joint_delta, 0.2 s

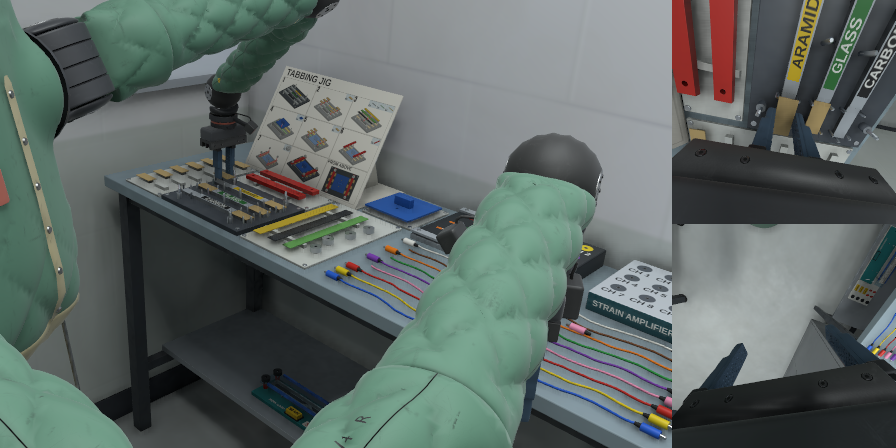R joints 82 30 -79 107 -95 98 -104, 721 -5 1073, 0 0 -100, 0 100 0, 110. L joints 114 57 108 88 -107 -54 10, 55 1024 870, 0 0 -100, -54 -84 0, 24. Torso joints 723. Base. Camera 637 -671 1500, -15 91 -39, 98 19 5

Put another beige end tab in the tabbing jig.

L500500499500500500500494 B500500500
